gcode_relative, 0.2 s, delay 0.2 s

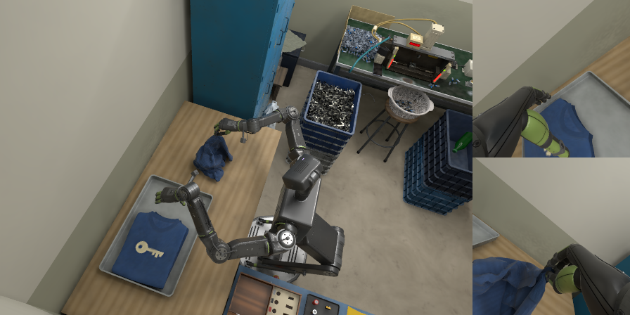R 528 -250 1047, 43 3 -90, 90 5 43, 0, tips 17 48 121, 24 60 126, 4 53 124, -12 50 122, -28 52 109. L 597 219 1082, 0 0 -100, -100 0 0, 96, tips 15 12 123, 21 -106 124, 4 -106 125, -13 -107 122, -28 -104 102. Base. Camera 237 773 2490, 9 -53 -84, -95 -30 9

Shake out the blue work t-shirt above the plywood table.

T1 G91 G1 X-1.7 Y-2.2 Z35.9 A0.3 B-2.5 C1.7 S0.0
T2 G91 G1 X0.2 Y-0.3 Z-0.1
